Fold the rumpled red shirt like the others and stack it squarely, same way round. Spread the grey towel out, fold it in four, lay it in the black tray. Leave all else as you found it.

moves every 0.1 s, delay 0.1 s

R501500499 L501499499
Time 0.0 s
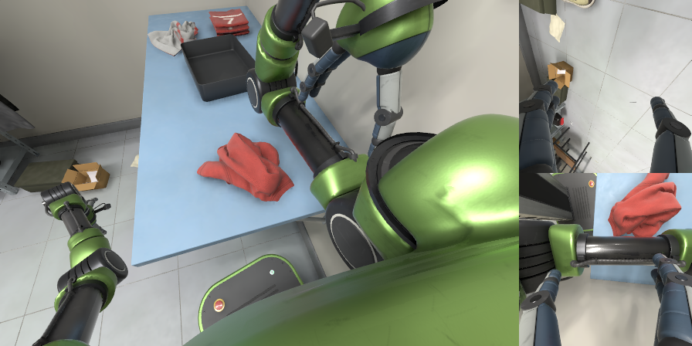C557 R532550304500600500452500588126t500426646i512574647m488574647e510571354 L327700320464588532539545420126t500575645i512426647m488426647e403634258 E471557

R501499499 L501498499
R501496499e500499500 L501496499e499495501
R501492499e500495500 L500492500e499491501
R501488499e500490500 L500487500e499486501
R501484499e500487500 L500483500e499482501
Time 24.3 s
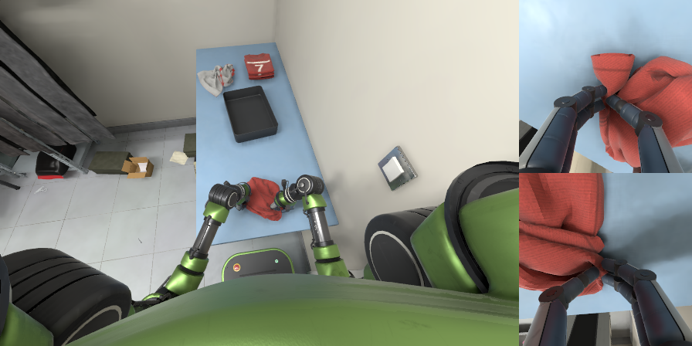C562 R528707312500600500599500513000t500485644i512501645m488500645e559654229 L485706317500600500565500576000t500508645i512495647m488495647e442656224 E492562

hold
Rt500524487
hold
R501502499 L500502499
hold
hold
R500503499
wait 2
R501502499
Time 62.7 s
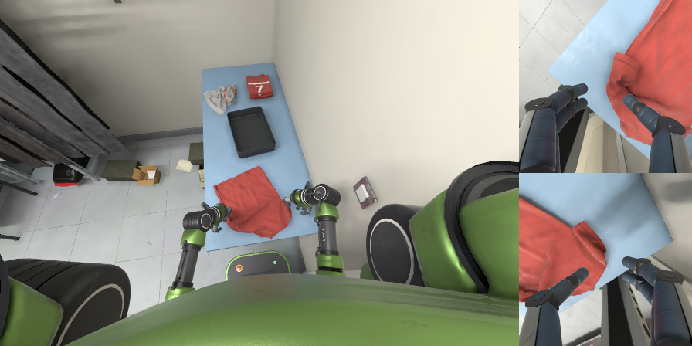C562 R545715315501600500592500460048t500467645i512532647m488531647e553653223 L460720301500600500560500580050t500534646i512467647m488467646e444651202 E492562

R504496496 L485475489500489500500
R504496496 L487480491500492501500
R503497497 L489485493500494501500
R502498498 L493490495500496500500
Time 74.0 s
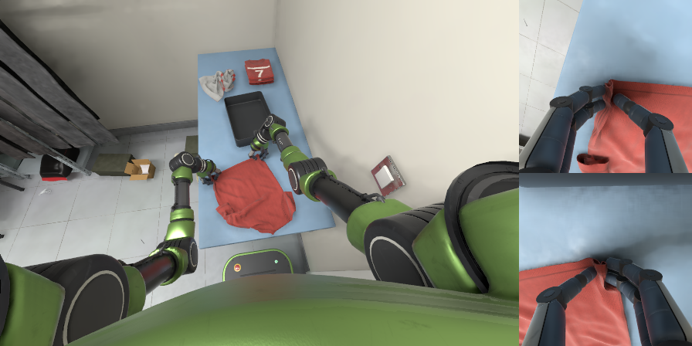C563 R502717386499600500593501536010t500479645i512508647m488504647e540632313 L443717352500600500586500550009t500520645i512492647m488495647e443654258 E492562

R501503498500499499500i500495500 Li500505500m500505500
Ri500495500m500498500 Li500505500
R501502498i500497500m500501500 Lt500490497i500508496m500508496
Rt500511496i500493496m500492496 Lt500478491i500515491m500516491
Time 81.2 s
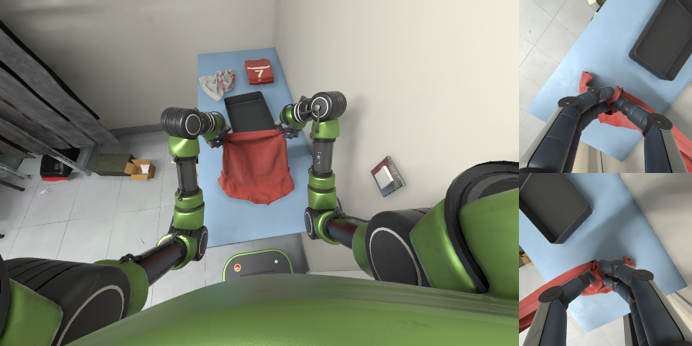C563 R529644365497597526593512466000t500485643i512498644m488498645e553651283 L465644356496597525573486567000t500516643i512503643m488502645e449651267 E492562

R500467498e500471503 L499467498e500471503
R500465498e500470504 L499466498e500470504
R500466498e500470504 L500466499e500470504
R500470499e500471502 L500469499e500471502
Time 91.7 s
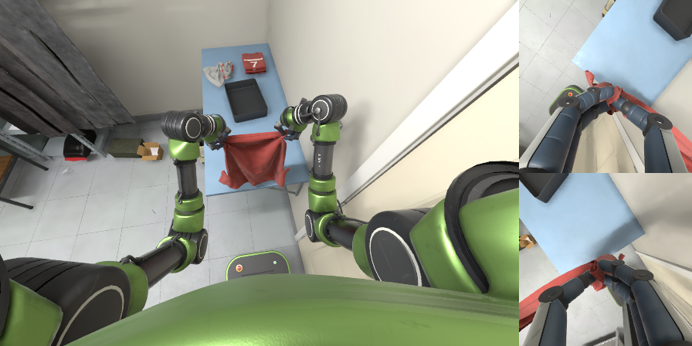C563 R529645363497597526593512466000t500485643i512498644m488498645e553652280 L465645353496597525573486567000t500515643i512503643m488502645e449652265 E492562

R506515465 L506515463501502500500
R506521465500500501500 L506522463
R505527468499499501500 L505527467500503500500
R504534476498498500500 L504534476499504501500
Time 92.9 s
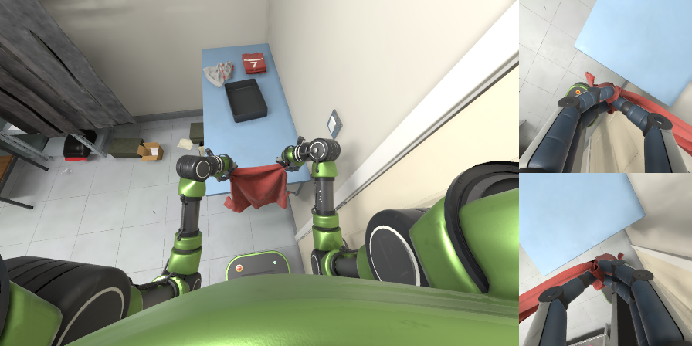C563 R532678346497598520596508474000t500485643i512498644m488498645e556657250 L468678336497598520582491556000t500515643i512503643m488502645e446657235 E492562

R500545499498496499500 L500545498498506501500
R500545501498495499500 L500545501498506501500
R499544503499495499500 L500545503499506501500
R499543507500495499500 L499544507499505501500
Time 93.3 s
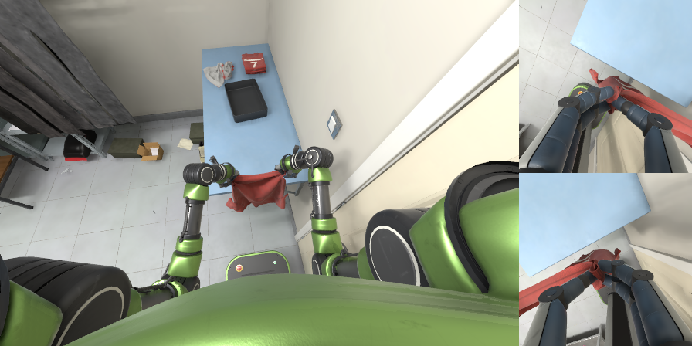C563 R532693346497598517598506479000t500485643i512498644m488498645e556657249 L468693336497598517586493551000t500515643i512503643m488502645e446657234 E492562

R498542511500495499500 L498542511500505501500
R498541515501495499500 L497540516500505501500
R497540519501495499500 L496539519500505501500
R497538522501495499500 L496538522500505500500
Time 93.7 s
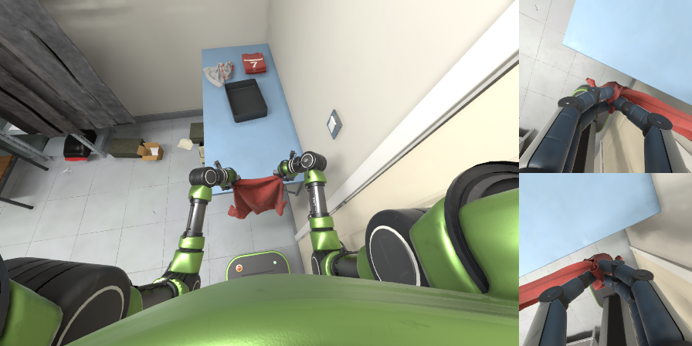C563 R532705350497599517599505484000t500485643i512498644m488498645e556657251 L468705340497599517588495547000t500515643i512503643m488502645e446657236 E492562

R496537524500495499500 L496537524500505500500
R496535526501495499500 L496535526501505501500
R495533528502495499500 L496533528502505501500
R495531530504495500500 L495531530504505502500
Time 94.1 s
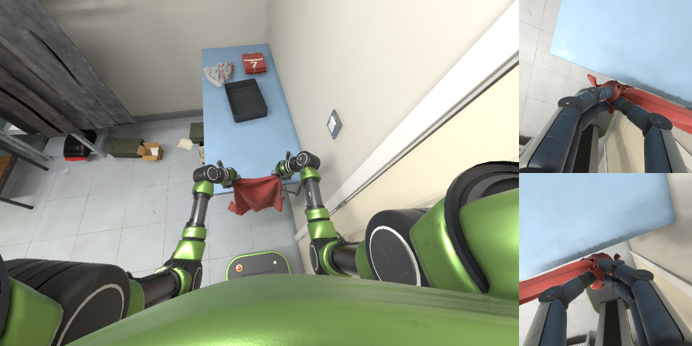C563 R531718357498599517599504490000t500485643i512498644m488498645e555657260 L466718347497599517591495542000t500515643i512503643m488502645e447657244 E492562

R495528532505495500500 L495529531505505502500
R495526533506496500500 L494526533506505502500
R495523535506496500500 L494524535506504502500
R494521537506497500500 L494521537506504502500
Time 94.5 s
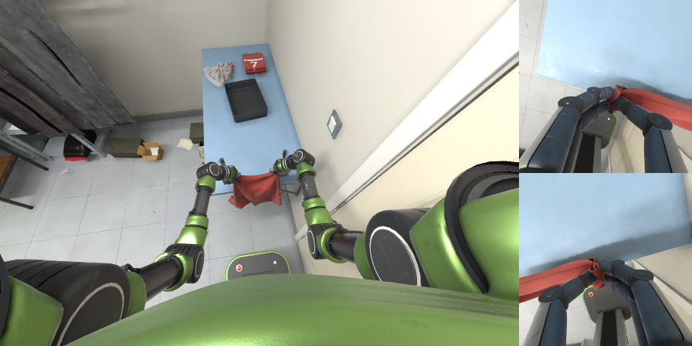C563 R529729369497598522600504496000t500485643i512498644m488498645e554654273 L465729359496598522593496536000t500515643i512503643m488502645e447654258 E492562

R494518538506497500500 L494518538506504502500
R494515535506497500500 L494514535505504501500
R495511531505497500500 L495511531504503501500
R496507524504498500500 L496507524503502501500
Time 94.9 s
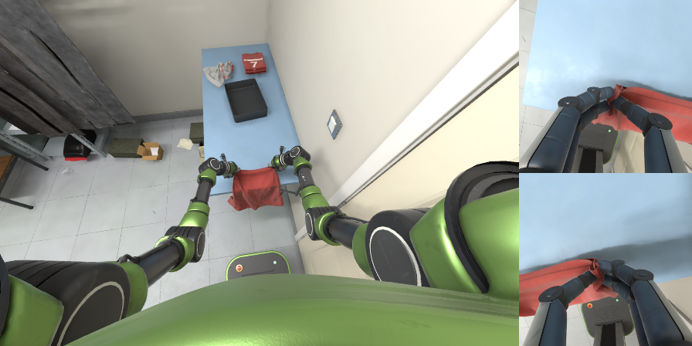C563 R527734380496596527600504499000t500485643i512498644m488498645e553651283 L463734370495596527595496532000t500515643i512503643m488502645e447651268 E492562

R497504518 L497505518503502501500
R499502510502499500500 L498502510
hold
hold
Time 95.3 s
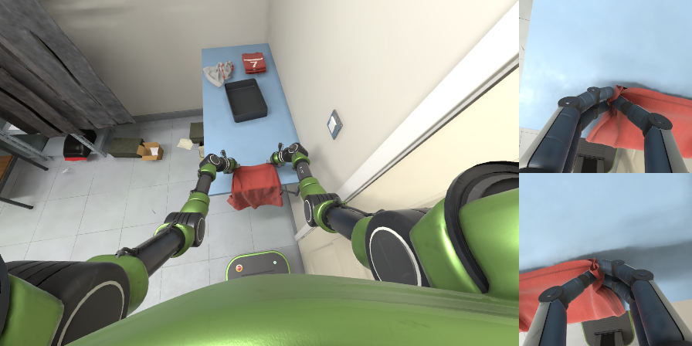C563 R526737387495595530600504501000t500485643i512498644m488498645e553647292 L462737377495595530596496529000t500515643i512503643m488502645e447647276 E492562

R500498499
hold
hold
hold
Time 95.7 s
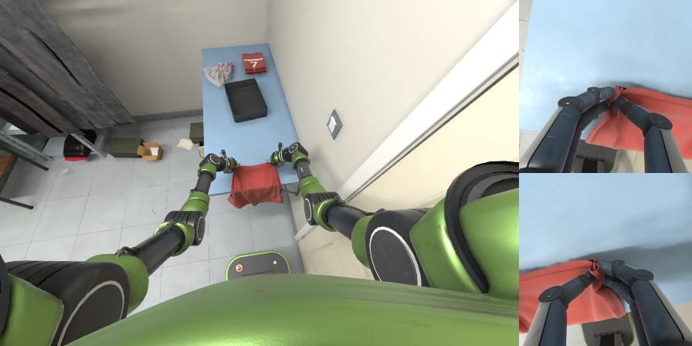C563 R526737387495595531600504501000t500485643i512498644m488498645e553647292 L462737377495595531596496529000t500515643i512503643m488502645e447647277 E492562

B502500500
B508500500
B516500500
B525500500
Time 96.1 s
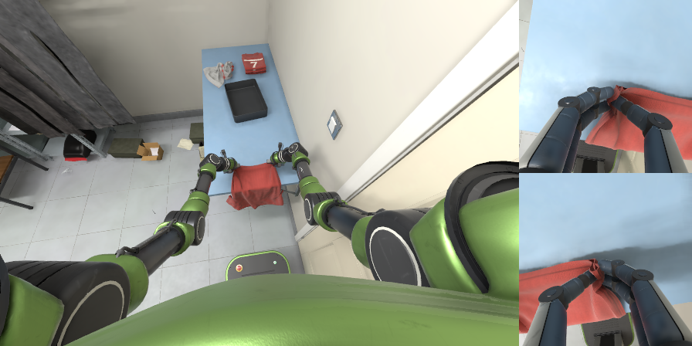C562 R526736388495595531600505502000t500485643i512498644m488498645e552647295 L462736378495595531596495529000t500515643i512503643m488502645e446647280 E492562

B532500500
B539500500
B544500501
B549500501
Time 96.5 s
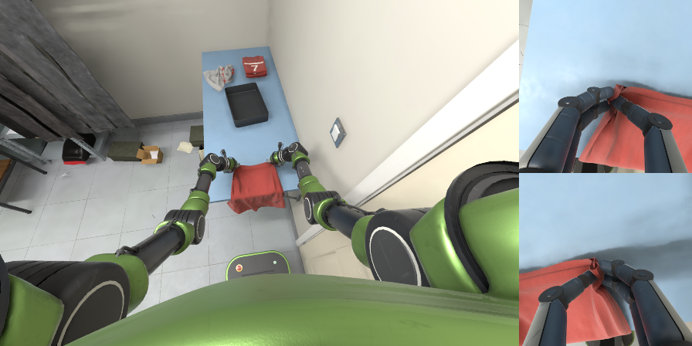C563 R526737388495595531600504501000t500485643i512498644m488498645e552647296 L462737378495595530596496529000t500515643i512503643m488502645e446647280 E492562

B552500501
B555500500
B556500500
B556500500
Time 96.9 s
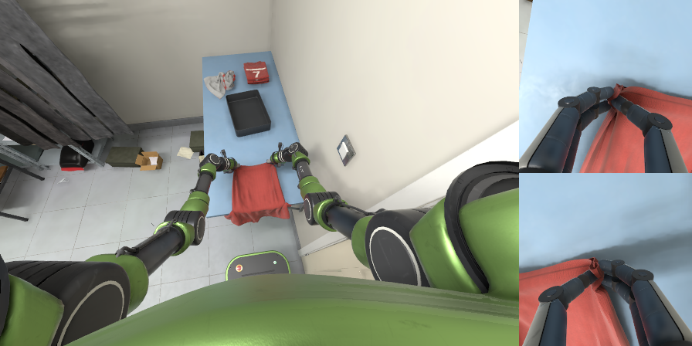C563 R526737388495595531600504501000t500485643i512498644m488497645e552647296 L462737378495595531596496529000t500515643i512503643m488502645e446647280 E492562

B555500501
B553500501
B550500500
B545500500
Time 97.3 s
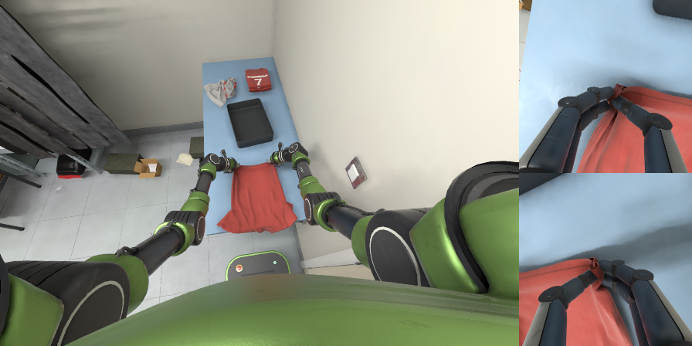C563 R526737387495595531600504501000t500485643i512498644m488497645e552647294 L462737377495595530596496529000t500515643i512503643m488502645e447647278 E492562

B539500500
B533500500
B526500500
B519500500
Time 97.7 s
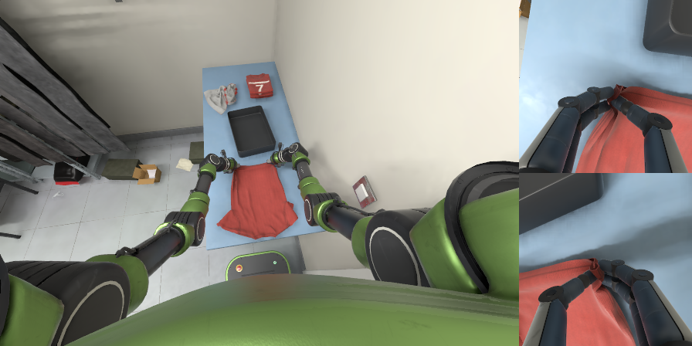C563 R526737387495595531600504501000t500485643i512498644m488497645e553648292 L462737377495595530596496529000t500515643i512503643m488502645e447647276 E492562

B511500500
hold
hold
hold
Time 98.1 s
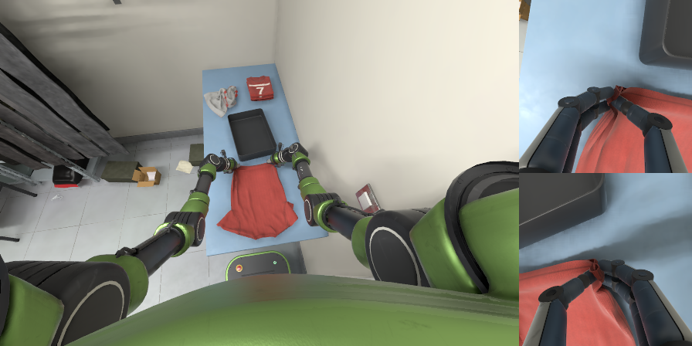C563 R526737386495595531600504501000t500485643i512498644m488497645e553648290 L462737376495595530596496529000t500515643i512503643m488502645e447647275 E492562

hold
hold
hold
hold
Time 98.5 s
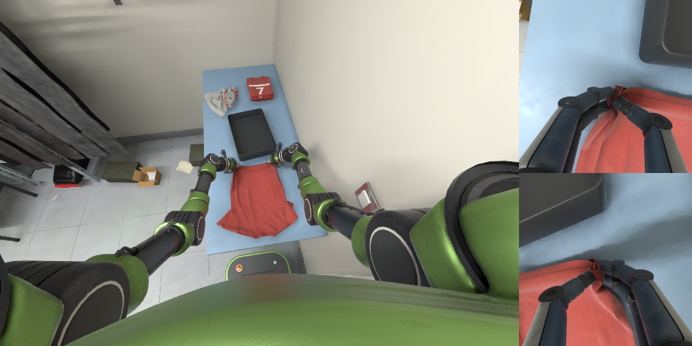C563 R526737388495595531600505501000t500485643i512498644m488497645e552647293 L462737378495595531596495529000t500515643i512503643m488502645e447647277 E492562

R500499498 L500499498
hold
hold
hold
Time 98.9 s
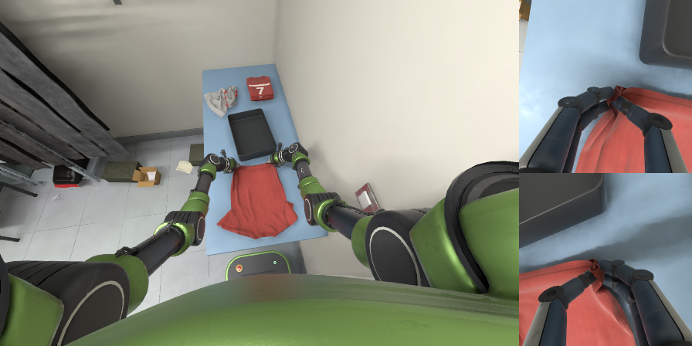C563 R526737387495595531600504501000t500485643i512498644m488497645e553648292 L462737377495595531596496529000t500515643i512503643m488502645e447647276 E492562

hold
hold
hold
R500502500500499500500 L499502500500501500500
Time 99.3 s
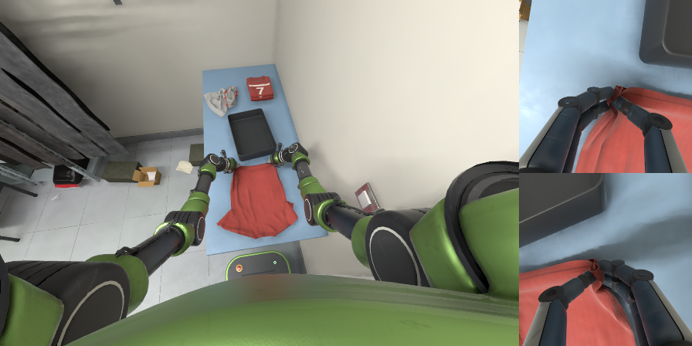C563 R526737387495595531600504501000t500485643i512498644m488497645e553647292 L462737377495595530596496529000t500515643i512503643m488502645e447647276 E492562

R500505500500498499500 L499505500500502501500
R500510502500497499500 L499510502500504501500
R500514503500495498500 L499514503500505501500
R500518504500495498500 L498518504500505501500
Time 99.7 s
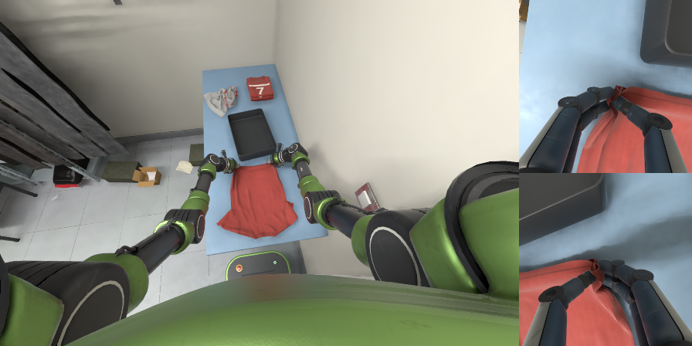C563 R526739388495595530600504504000t500485643i512498644m488497645e552645296 L462739378495595531596496526000t500515643i512503643m488502645e447645281 E492562

R500518505500494498500 L498518504500505502500
R500516504 L498516503500505502500
R501511502500496499500 L499511501
L499505500500503501500
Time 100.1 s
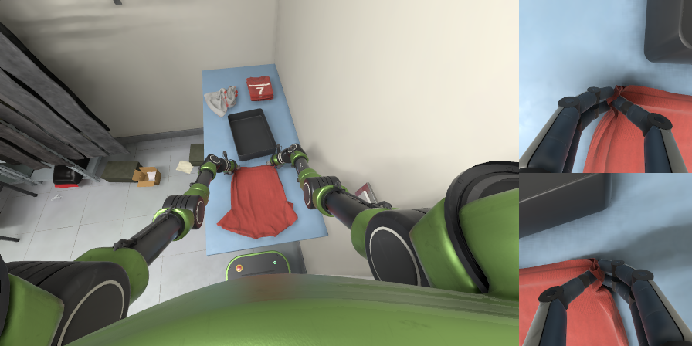C563 R526745389495595530600502509000t500485643i512498644m488497645e552640305 L461745379495595531598498522000t500515643i512503643m488502645e447640288 E492562

L500501498
R500498497
hold
hold
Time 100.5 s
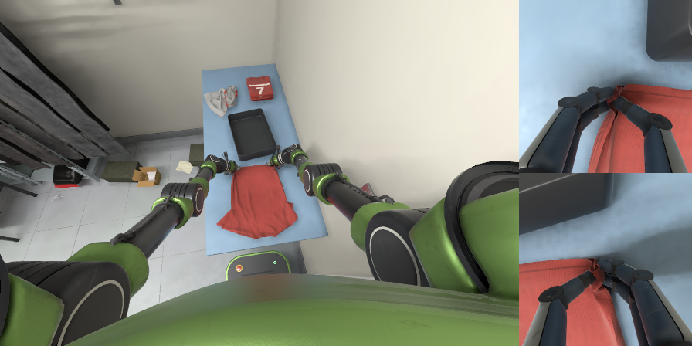C563 R526747390495595530599502511000t500485643i512498644m488497645e551634311 L461747380495595531598499519000t500515643i512503643m488502645e446635295 E492562

hold
hold
hold
R501497498t500523488i500485491m500483489 L499498497t500477488i500514491m500518489
R502497498t500512494i500499497m500497496 L498497497t500488495i500500498m500503496
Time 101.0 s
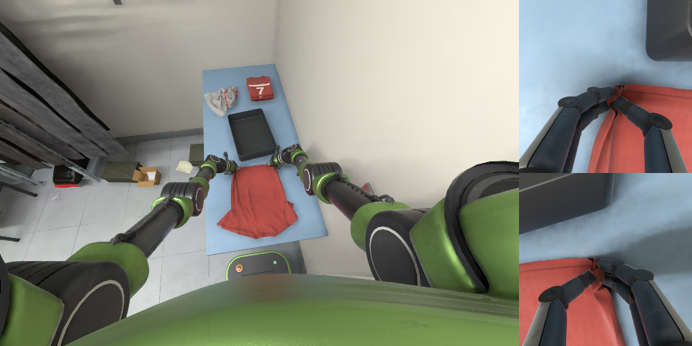C563 R526747390495595530599502511000t500485643i512498644m488497645e551634312 L461747380495595531598499519000t500515643i512503643m488502645e446635295 E492562

R503496498t500494500i500520502m500520501 L497496497t500505500i500479502m500481501
R503496498t500484503i500525503m500527502 L496496498t500516502i500471503m500472501
R503496498t500481504i500529503m500528502 L496496498t500520503i500471503m500472502
R503496497t500488502m500520501 L496497497t500513502m500481501
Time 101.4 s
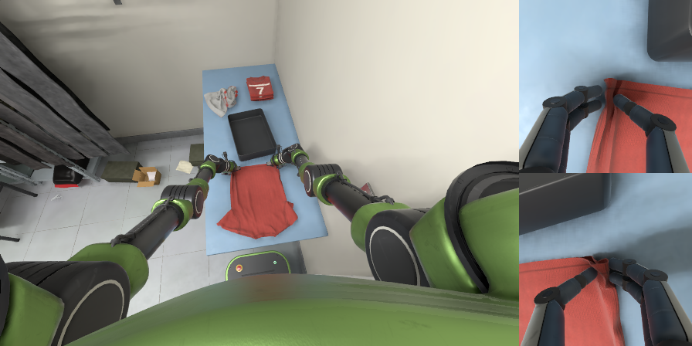C563 R527746390495595530599502511024t500476644i512517646m488517646e552635311 L460746380495595531598499519025t500524644i512482646m488483646e446637293 E492562

R503497498i500510500m500510500 L497497497t500504501
R503497498i500503500 L497497497i500497500m500497500
R503496499 L497496498
R503496498 L497496498
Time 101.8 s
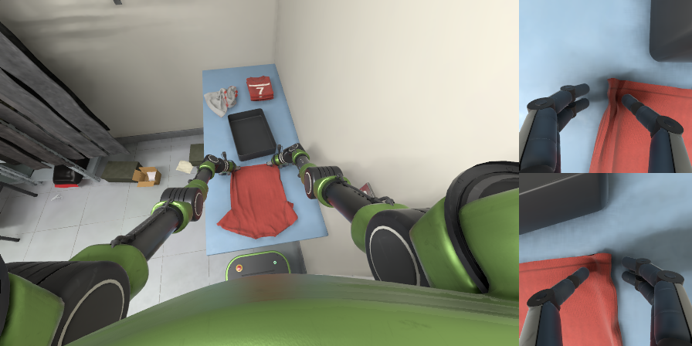C563 R528746390495595530599501511046t500468645i512531646m488531646e552636309 L459746379495595531598499519045t500532646i512469647m488470646e445638291 E492562

R503496498 L497496498
R503496498 L497496497
Rm500499500
hold
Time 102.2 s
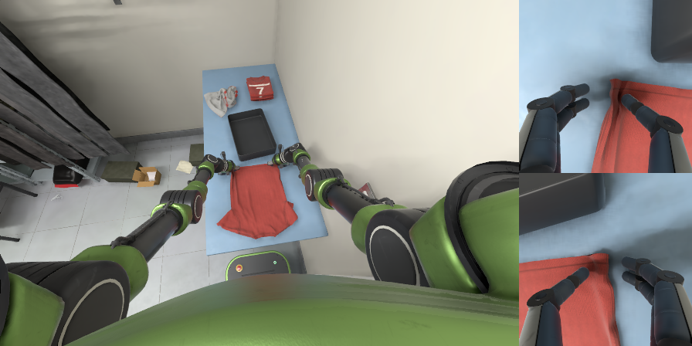C563 R529745390495595530599502511046t500468645i512531646m488531646e553638308 L458745379495595531598499519045t500532646i512469647m488470646e445639290 E492562

hold
hold
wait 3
R499497497 L500497498
hold
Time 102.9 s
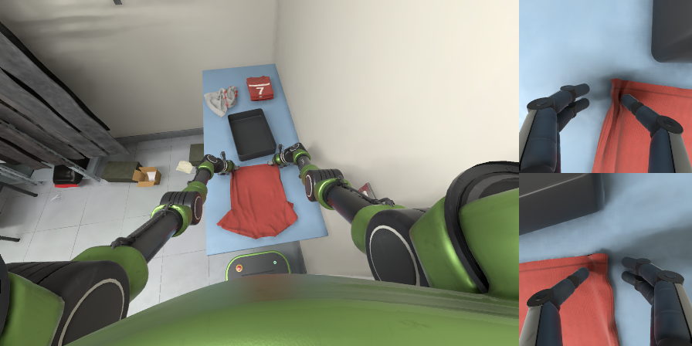C563 R529745390495595530599502511046t500468645i512531646m488530646e553638307 L458745379495595531598499519045t500532646i512469647m488470646e445640289 E492562

hold
hold
hold
R502492497 L499493497499499499500
R504485497499501500500 L497486496499498499500
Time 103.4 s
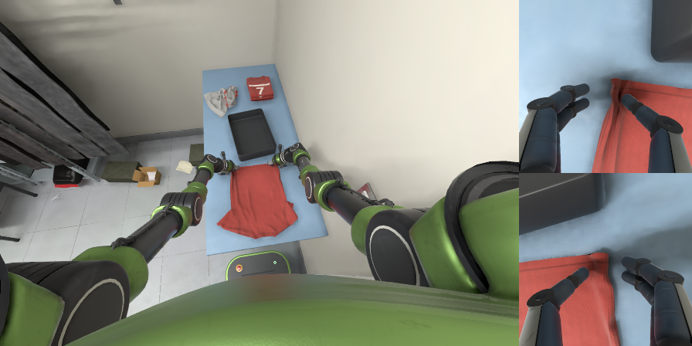C563 R529745390495595530599501511046t500468645i512531646m488530646e553639306 L458745379495595531598499519045t500532646i512469647m488470646e445640289 E492562

R508475495498502500500 L495476493498497499500
R510467493498503500500 L493467490497496499500
R512460489497505501500 L490459487496494498500
R512455485496508501500 L488455484495491497500
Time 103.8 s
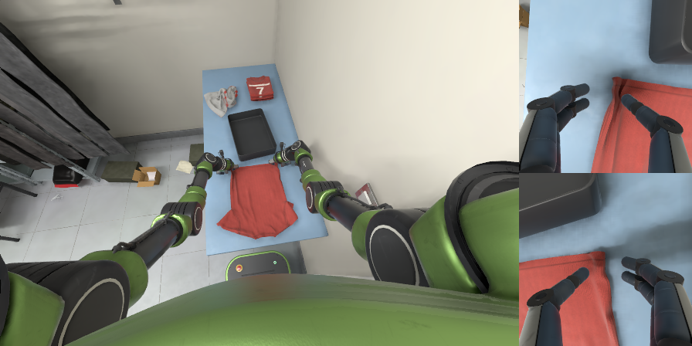C563 R531739389496596529600502509046t500468645i512531646m488530646e554644298 L457739378496596529598498522045t500532646i512469647m488470646e445645281 E492562

R511456482495512501500 L487456482495488497500
R509460481494514501500 L488460480495485497500
R507464479494516501500 L489464479495484497500
R507466479494517501500 L490466478495483497500
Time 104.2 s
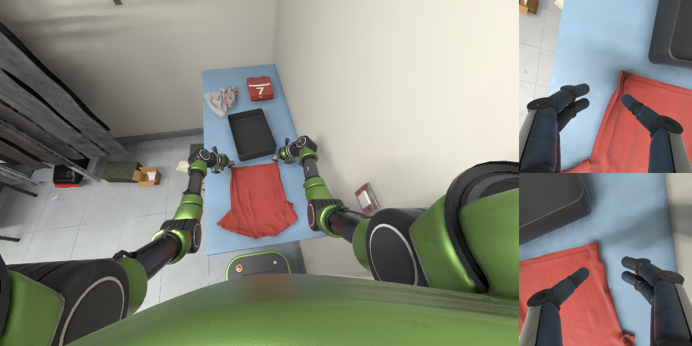C563 R535724384498597523600503496046t500468645i512531646m488530646e555651284 L453724372496597522594496535045t500532646i512469647m488470646e444651267 E492562

R507468477494518502500 L490468477495483497500
R507469476494518502500 L491469475495483497500
R506471475494518502500 L492471473495483497500
R506472475495517501500 L492472472495483497500
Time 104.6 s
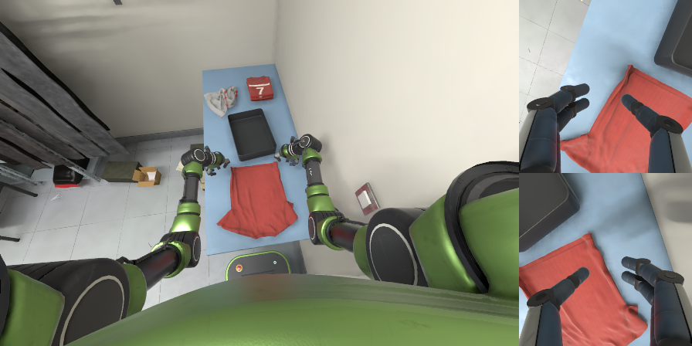C563 R537715378500598518598504479046t500468645i512531646m488530646e556653277 L450715366496598517586495550045t500532646i512469647m488470646e444653261 E492562

R505474474495517501500 L493474471495483497500
R504477472495517501500 L493476470495483497500
R503479470494517502500 L494479469495483498500
R503482469494517502500 L495482467495483497500
